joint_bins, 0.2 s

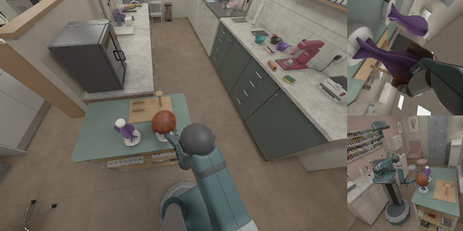R joints -85 60 125 -95 -70, 133 546 187, 63 75 -21, -70 66 27, 0, tips 16 37 124, 21 52 125, 4 52 124. Torso joints 773. Base. Head 63 57. Camera -28 236 891, 25 48 -84, 89 -46 0

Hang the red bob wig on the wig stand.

128 133 125 126 128 0 128 128 128 128 128 128 128 128 128 128 128 128 128 128 128
